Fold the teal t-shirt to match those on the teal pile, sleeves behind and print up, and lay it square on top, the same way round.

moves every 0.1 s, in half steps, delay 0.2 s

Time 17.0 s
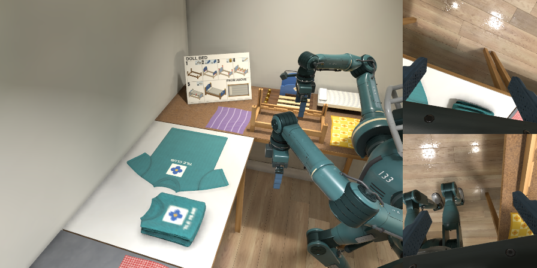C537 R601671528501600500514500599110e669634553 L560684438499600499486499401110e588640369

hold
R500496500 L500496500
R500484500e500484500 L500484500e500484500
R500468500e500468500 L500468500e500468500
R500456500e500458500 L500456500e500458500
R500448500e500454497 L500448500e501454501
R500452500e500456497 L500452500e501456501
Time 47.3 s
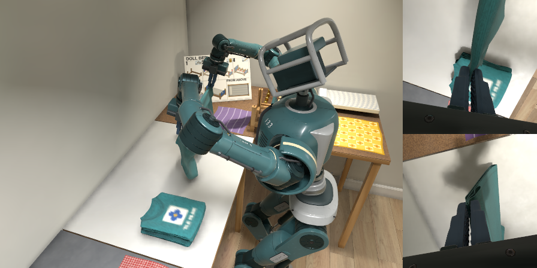C537 R503665570480598507593522471005e577639597 L474666475479598506593522471005e497607397

R463530512501500501500 L463528512
R463530512 L461530512500500503500
R462530513500500503500e482500496 L461532512
R465530513500500503500 L463530512
R466530512 L465530513501500501500
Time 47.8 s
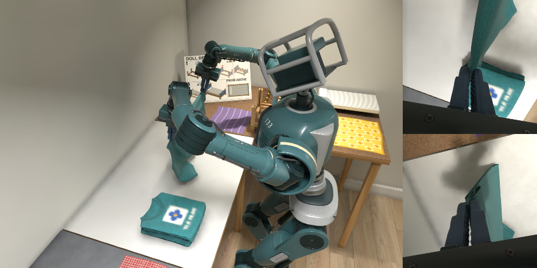C537 R493674574478597507593523471005e572640596 L463675478478597507593523471005e493611401

R466534512501500501500 L465532513
R468534510 L466532509500500503500
R468532510500500503500 L469534509
R469532512 L469534509500500503500
R470532510503500503500 L469532512
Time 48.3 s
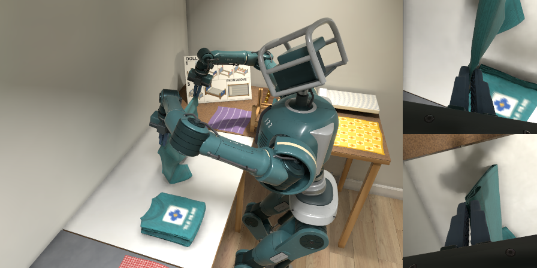C537 R484683576477597507593524471005e567643595 L454683481477597507593524471005e489617406

R472532509 L470530510501500501500
R472528509 L472530509503500503500
R472528509500500503500 L472528509
R475528509 L473528507
R476528507 L476526507
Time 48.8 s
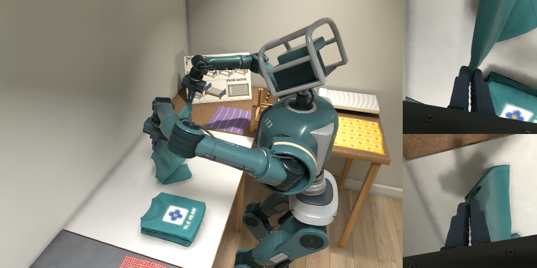C537 R476690579475597508592526472005e562645594 L447691483475597508592526471005e486623410

R476526507 L476526507
R479522507 L479522507500500503500
R482522507501500501500 L480522506
R483518506 L483518506
R484516504 L484516504
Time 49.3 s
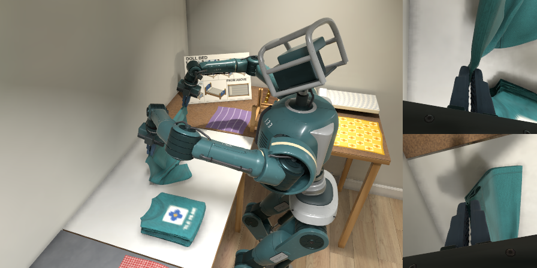C537 R470698581474596508592527472005e557648592 L440698485474596508592527471005e484627414

R492510503 L492510503
hold
hold
hold
hold
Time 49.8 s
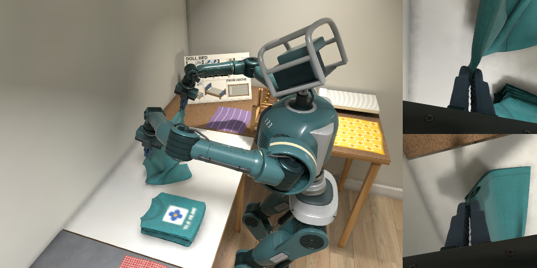C537 R468700581474596508592527472005e556649591 L438701486474596508592527471005e484629415

hold
hold
hold
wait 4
R494500503500500503500 L493500501501500501500e503494503
R487498504 L489498503
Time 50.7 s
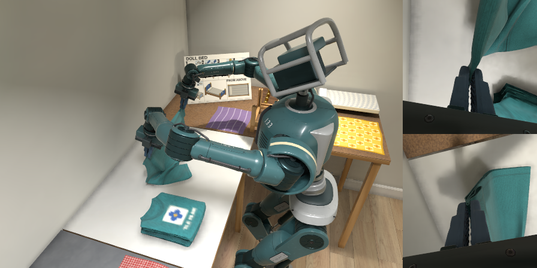C537 R468700581474596508592527472005e556649591 L438701486474596508592527471005e484629415

R484498504500500503500 L484498504501500504500
R483498506501500504500 L482498504
R480500506501500504500 L479498504501498504500
R477498509501500504500 L479498507500498506500
R476498507503500506500 L476500507500500506500
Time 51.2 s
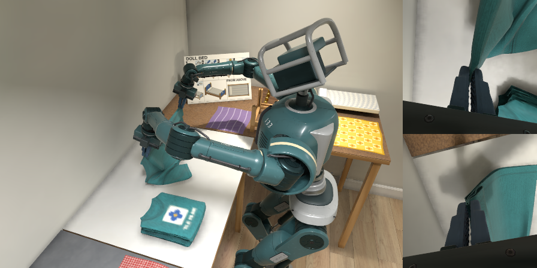C537 R464700582471595509591530472005e554649590 L434700487472595509591530472005e484629417

R477498509503500506500 L477500506501500504500
R477500506501500504500 L477498506503500506500
R479498507501500504500 L477496506501500507500
R479498507501500504500 L479498507
R480498506501500504500 L480498506501500504500
